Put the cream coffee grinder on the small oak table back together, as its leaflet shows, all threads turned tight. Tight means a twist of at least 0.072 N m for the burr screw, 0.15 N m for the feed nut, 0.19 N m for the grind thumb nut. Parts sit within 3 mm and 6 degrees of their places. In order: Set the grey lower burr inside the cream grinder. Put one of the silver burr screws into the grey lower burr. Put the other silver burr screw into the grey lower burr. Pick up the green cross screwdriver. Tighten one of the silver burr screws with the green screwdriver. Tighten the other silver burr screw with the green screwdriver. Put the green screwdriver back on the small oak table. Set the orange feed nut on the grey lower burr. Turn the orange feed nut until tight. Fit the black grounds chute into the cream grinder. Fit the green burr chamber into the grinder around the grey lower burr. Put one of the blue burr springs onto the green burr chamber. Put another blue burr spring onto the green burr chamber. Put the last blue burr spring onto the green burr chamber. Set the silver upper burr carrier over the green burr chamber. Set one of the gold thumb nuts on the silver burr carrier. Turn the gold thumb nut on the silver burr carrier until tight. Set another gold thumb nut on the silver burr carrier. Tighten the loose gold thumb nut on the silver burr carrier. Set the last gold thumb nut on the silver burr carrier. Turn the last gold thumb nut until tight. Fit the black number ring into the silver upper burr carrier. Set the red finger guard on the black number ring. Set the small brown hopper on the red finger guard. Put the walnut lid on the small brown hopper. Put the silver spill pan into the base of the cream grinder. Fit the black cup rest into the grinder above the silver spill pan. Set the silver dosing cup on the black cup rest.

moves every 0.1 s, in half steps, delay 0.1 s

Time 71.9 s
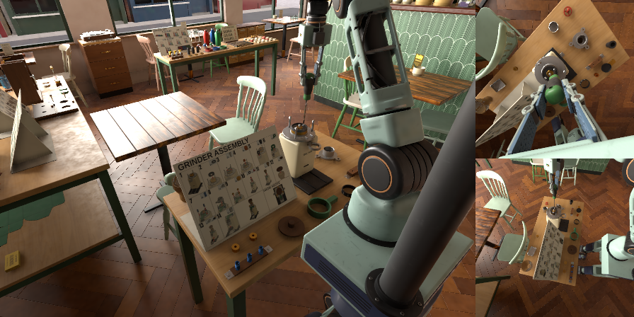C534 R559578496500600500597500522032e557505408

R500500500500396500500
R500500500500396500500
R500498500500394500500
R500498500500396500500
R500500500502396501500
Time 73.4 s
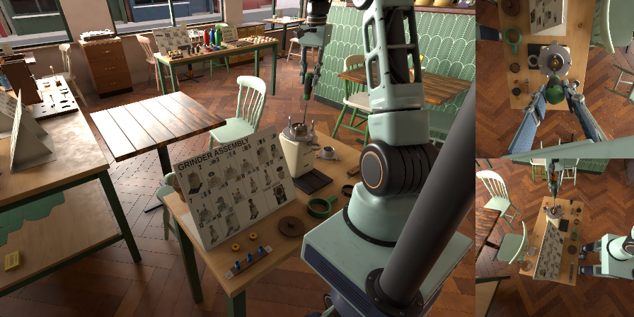C534 R559578496500600502420499561032e567503408

R500510500
R500512500500502500500
R500510500500520500500
R500504500500542500500
R500506500500570500500
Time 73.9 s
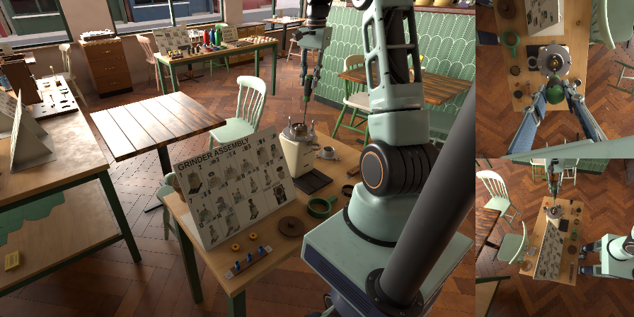C534 R559580496500600502428498569032e567503408

R500506500500594500500
R500506500500604500500
R500506500500606500500
R500506500500608500500
R500506500500606500500
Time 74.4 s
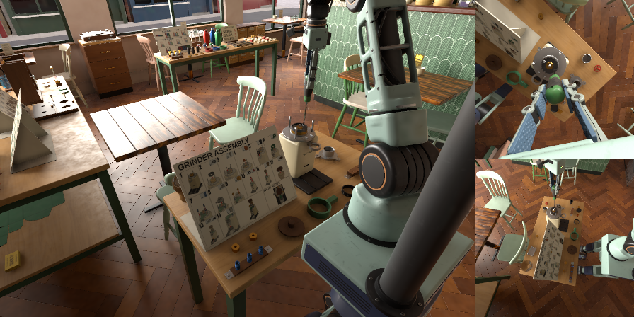C534 R560580496500600501509499600032e563503408

R498506499500606500500
R498506499498606499500e474506502
R498506499498606499500
R498506499500606500500
R498506499500606500500
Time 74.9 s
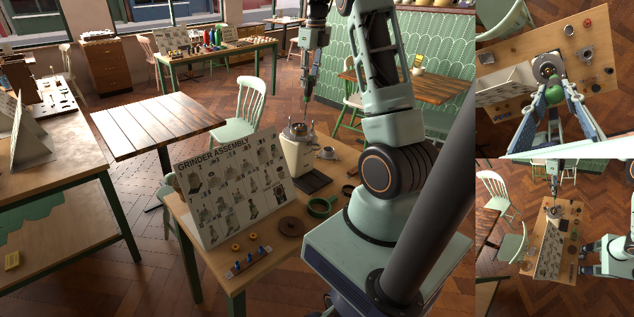C534 R559580496500600501589500545032e558504408

R497506501500608500500
R497506501498608499500
R499504502500606500500
R500504500500606500500
R499504502500606500500
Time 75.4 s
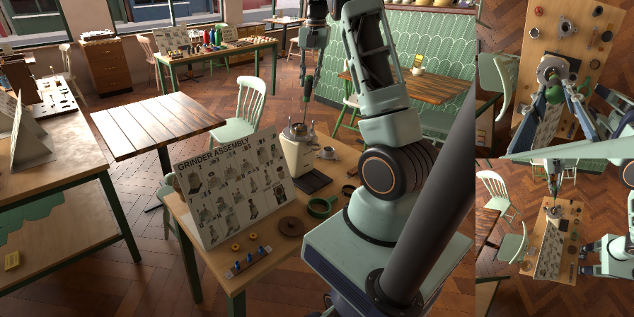C534 R559580496499600500586501449032e553505408

R497504501500606500500
R497504501500608500500e473510504
R499504502500608500500
R499504502500606500500
R499504502500606500500
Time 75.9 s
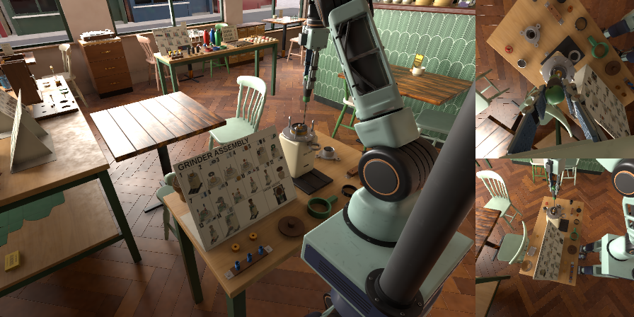C534 R559580496498600501502501400032e548508409

R499504502500602500500
R499504502500582500500
R499502502500556500500
R500496500500530500500
R500488500500506500500
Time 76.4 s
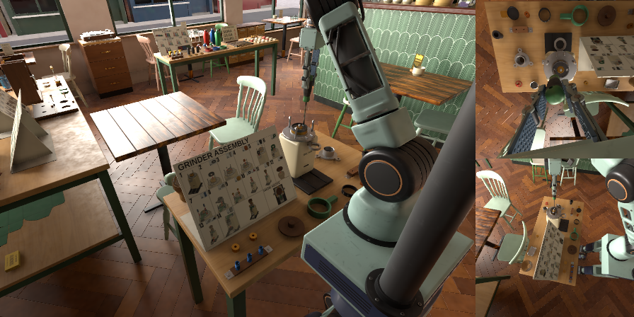C534 R559580496498600501434500425032e543510409

R498488499500480500500
R498494499500458500500
R500498500500430500500
R501498498500408500500
R501498498500398500500
